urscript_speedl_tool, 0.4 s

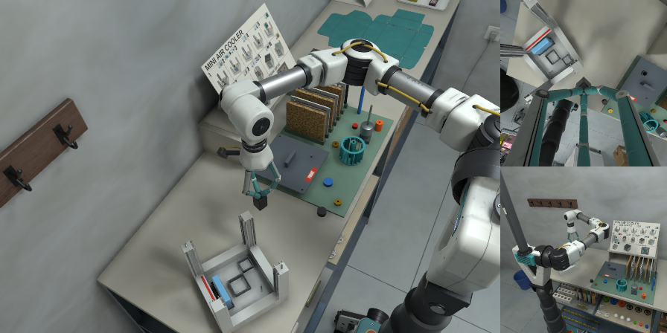R -39 923 651, 1 100 1, 57 -1 82, 3, tips 0 -8 199, 7 4 199, -6 4 199. Base. Camera 1217, -5 78 63, 100 7 0

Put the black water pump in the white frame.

speedl(in_tool([0.007, -0.179, 0.108, 0.01, -0.01, 0.04]), a=5)
rq_move(253)
set_thumb([0.000, 0.000, 0.000])
set_index([-0.003, 0.003, -0.002])
set_middle([0.000, -0.005, -0.001])
set_base([0.000, 0.000, 0.000])
